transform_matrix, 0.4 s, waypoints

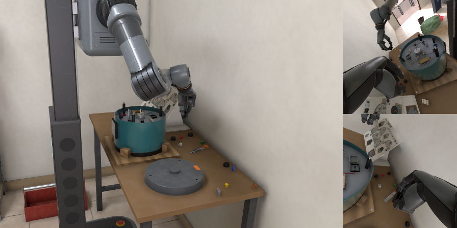R 397 -83 231, 0 0 -100, 73 68 0, 23, tips 16 28 124, 25 67 125, 6 67 124, -14 43 56. L 332 250 274, 1 0 -100, -17 99 0, 17, tips 17 -30 123, 25 -64 124, 6 -63 124, -13 -40 66. Base. Camera -178 -1300 682, 37 87 -33, 93 -37 5
right matrix: -0.681 0.732 0.004 0.397 0.732 0.681 0.003 -0.083 -0.001 0.005 -1.000 0.231; gripper: 0.023; thumb: 0.016 0.028 0.124; index: 0.025 0.067 0.125; middle: 0.006 0.067 0.124; ring: -0.014 0.043 0.056
left matrix: -0.986 -0.167 0.006 0.332 -0.167 0.986 0.002 0.250 -0.006 0.001 -1.000 0.274; gripper: 0.017; thumb: 0.017 -0.030 0.123; index: 0.025 -0.064 0.124; middle: 0.006 -0.063 0.124; ring: -0.013 -0.040 0.066
base: 0.000 0.000 0.000

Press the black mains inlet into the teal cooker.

right matrix: -0.862 0.507 0.002 0.363 0.507 0.862 0.007 -0.032 0.002 0.007 -1.000 0.256; gripper: 0.008; thumb: 0.018 0.042 0.121; index: 0.024 0.058 0.123; middle: 0.006 0.061 0.122; ring: -0.013 0.042 0.056
base: 0.000 0.000 0.001
